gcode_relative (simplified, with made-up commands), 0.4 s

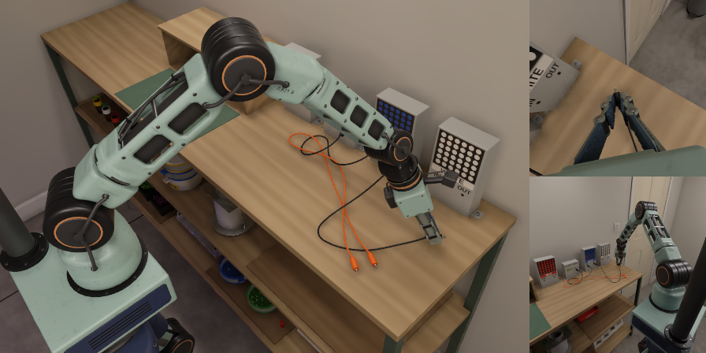R 615 -312 49, 31 -29 -91, -68 -74 0, 12. Base. Camera -42 -630 876, 42 59 -69, 76 -64 -8

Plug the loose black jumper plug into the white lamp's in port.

G91 G1 X28.2 Y37.5 Z12.8 A-0.2 B0.1 C15.4 S0.0
